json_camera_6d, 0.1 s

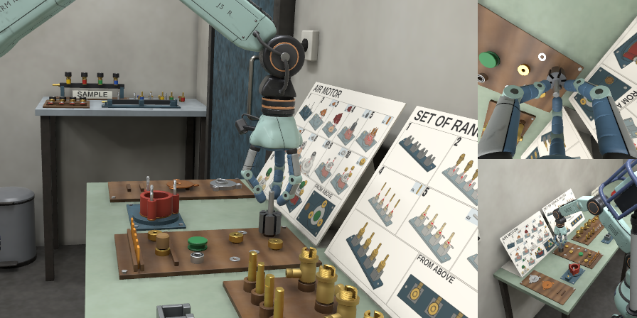R 62 66 1037, -4 98 21, 97 -1 25, 26, tips 0 -21 146, 18 11 146, -18 10 146. Base. Camera 364, 4 -98 -22
{"arm": {"position": [0.062, 0.066, 1.037], "rotation": [-0.251, -0.216, 0.944, 0.967, -0.011, 0.254], "gripper": 0.026, "thumb": [0.000, -0.021, 0.146], "index": [0.018, 0.011, 0.146], "middle": [-0.018, 0.010, 0.146]}, "base": [0.000, 0.000, 0.000]}

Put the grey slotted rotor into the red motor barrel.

{"arm": {"position": [0.062, 0.066, 1.037], "rotation": [-0.251, -0.216, 0.944, 0.967, -0.012, 0.254], "gripper": 0.020, "thumb": [0.000, -0.016, 0.146], "index": [0.015, 0.009, 0.146], "middle": [-0.014, 0.008, 0.146]}, "base": [0.000, 0.000, 0.000]}
